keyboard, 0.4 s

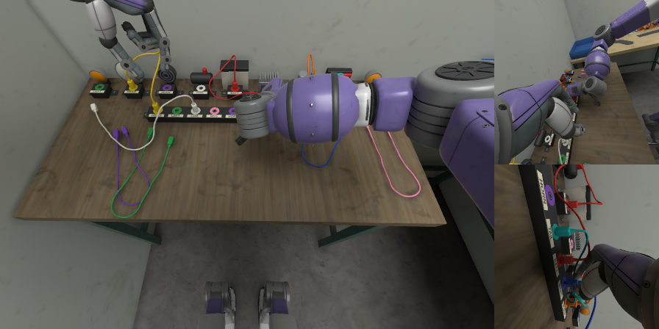R 119 429 417, 73 64 26, -24 -11 96, 0, tips 12 38 123, 16 60 125, 7 45 63, -10 43 56. L -158 218 297, 11 97 -23, -91 0 -42, 14, tips 14 -27 124, 15 -68 126, 7 -43 74, -10 -40 66. Base. Head 0 62. Camera 482, 0 88 47, 100 0 0

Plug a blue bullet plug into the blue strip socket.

R> d2 f8 s5 i3 j3 L> x1
